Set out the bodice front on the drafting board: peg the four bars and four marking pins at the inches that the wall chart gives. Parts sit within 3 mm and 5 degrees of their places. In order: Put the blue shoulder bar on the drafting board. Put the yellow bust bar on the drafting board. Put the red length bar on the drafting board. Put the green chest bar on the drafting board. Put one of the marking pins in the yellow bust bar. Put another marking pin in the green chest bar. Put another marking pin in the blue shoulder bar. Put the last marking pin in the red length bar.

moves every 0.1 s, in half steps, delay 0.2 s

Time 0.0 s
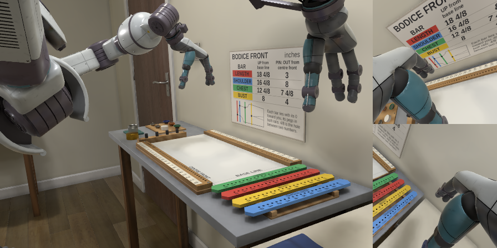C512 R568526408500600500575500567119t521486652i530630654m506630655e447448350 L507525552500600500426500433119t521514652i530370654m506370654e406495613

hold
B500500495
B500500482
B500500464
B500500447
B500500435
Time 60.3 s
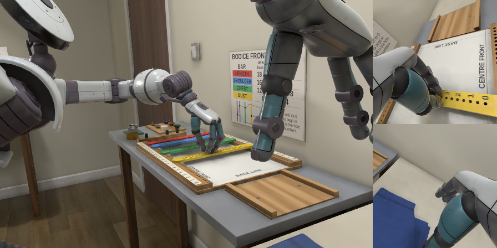C512 R537526339500600500593500537119t521486652i530630654m506630655e404448327 L513581528501600501413501549004t521455653i530433654m505428655e414536626

L493472516t500505500m500496500
L485466531t500502500i500496500e470476516
L474468558m500501500e445476524
L461478578e419482533
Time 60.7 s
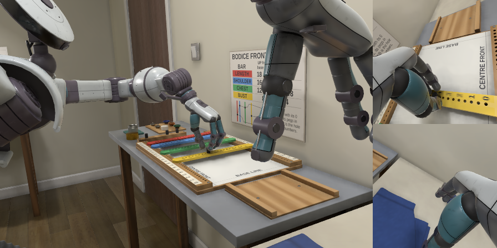C512 R538526339500600500593500537119t521486652i530630654m506630655e404448327 L512577529502600501413501549016t521460653i530424654m505422654e413535627

L453490596e401492534
L450496603e394494532
L448498605e391494526
L446500605e392494520
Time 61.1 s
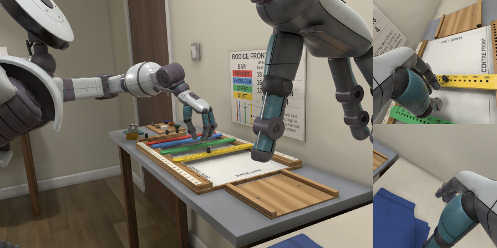C512 R537526339500600500593500537119t521486652i530630654m506630655e404448327 L505573543502600501413501548017t521460653i530423654m505423654e398531633

L446500605e391492516
L448502605e396492511
L448500605e398490507
L448500605e405490501
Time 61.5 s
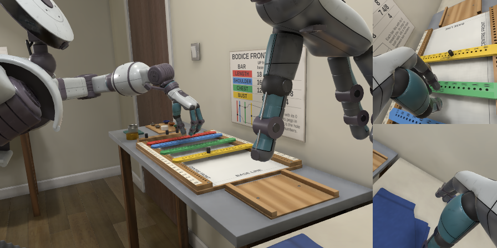C512 R537526339500600500593500537119t521486652i530630654m506630655e404448327 L494572564502600501413501549017t521460653i530423654m505423654e375530637

L448500607e408490498
L448500607e413490493
L448500603
L449502601
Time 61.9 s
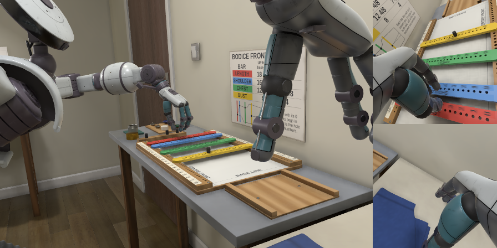C512 R537526339500600500593500537119t521486652i530630654m506630655e404448327 L483573586502600501413501549017t521460653i530423654m505423654e355528638

L455512589
L465510576
L475512553
L483510531
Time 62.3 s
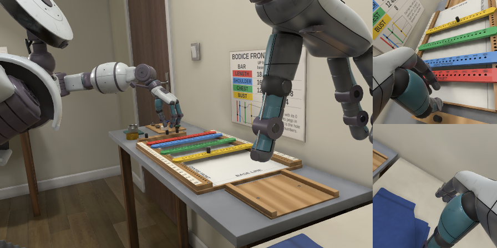C512 R537526339500600500593500537119t521486652i530630654m506630655e404447327 L473573606502600501413501549017t521460653i530423654m505423654e340526636

L492506514
hold
hold
hold
